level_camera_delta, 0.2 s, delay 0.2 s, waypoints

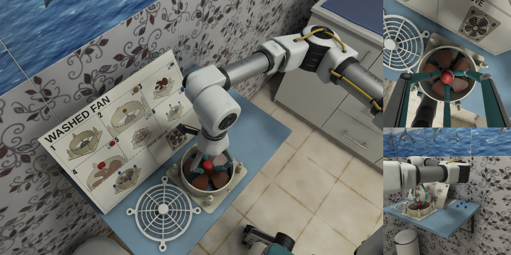R 64 769 334, 0 100 0, 74 0 68, 37, tips 0 -25 199, 22 12 199, -22 12 199. Base. Camera 829, 2 85 52, 100 -2 0

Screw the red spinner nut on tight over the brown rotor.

R499500500500380500499t500500500i500500500m500500500 B499500500
